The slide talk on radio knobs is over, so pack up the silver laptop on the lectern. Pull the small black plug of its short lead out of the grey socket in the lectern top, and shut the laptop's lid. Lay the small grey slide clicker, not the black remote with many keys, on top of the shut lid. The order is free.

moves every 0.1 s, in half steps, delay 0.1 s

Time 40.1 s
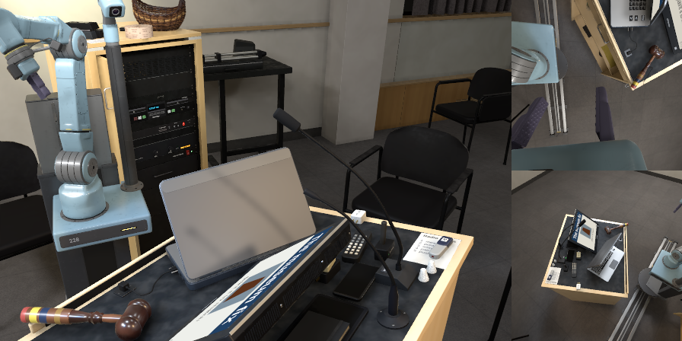C525 R364577534547588494552466421072e352556614

hold
R508502491502504497500
R522508476503508492496
R544514457504514486500
R562520440506520480500
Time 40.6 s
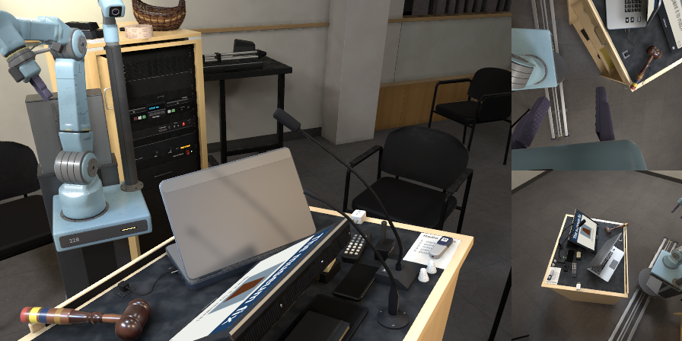C525 R368578530551586493547466419068e353556612

R573522430508524477497
R579524429509526475494
R582524431507526474500
R585524431507526474497
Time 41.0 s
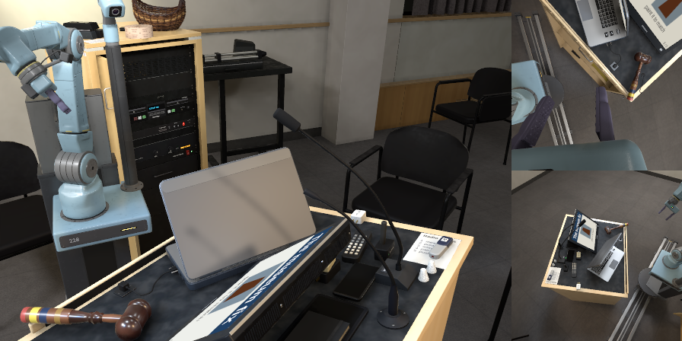C525 R381582517561578489529464411062e354555604

R586524432509526475500
R586524436509528475497
R586524439506528475500
R590526441506528475496
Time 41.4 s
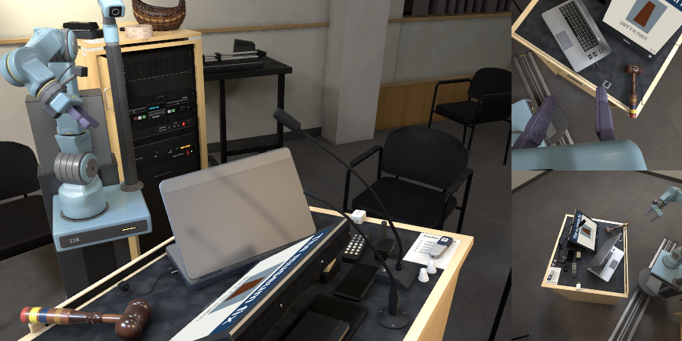C525 R402588500573565478500468405056e353554593

R590526444508528477500
R593526448508530477496
R594528453508530477500
R593530458508530479495
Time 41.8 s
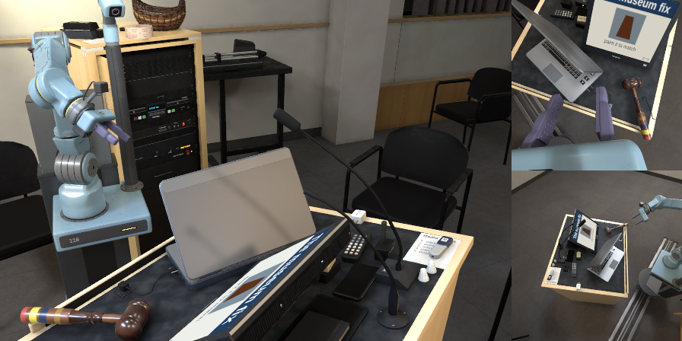C525 R422594488577553466475476406048e353555582

R592532464508530479500
R595534470508530479500
R588536481509530482500
R581536488507528485500
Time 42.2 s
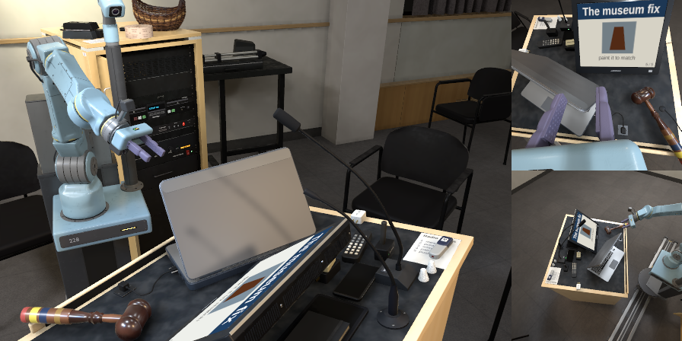C525 R442602480575545452451488413042e355557569

R575536498506528487500
R567538507508528488500
R560538514508526491500e518524443
R546530520507520493500e528516471
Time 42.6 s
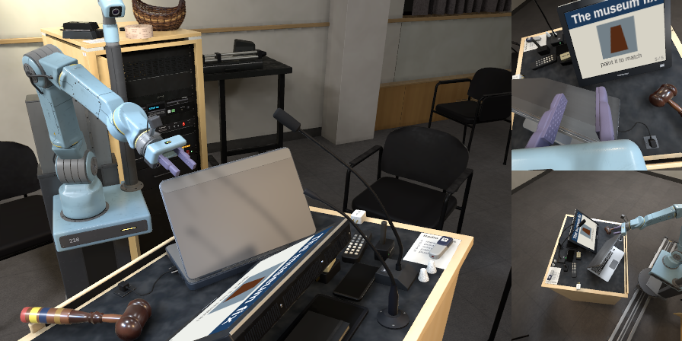C525 R456610480568542440435497424042e359562555

R535528523505514496500e527510484
R516518512502508497500
hold
R501500503500500500500
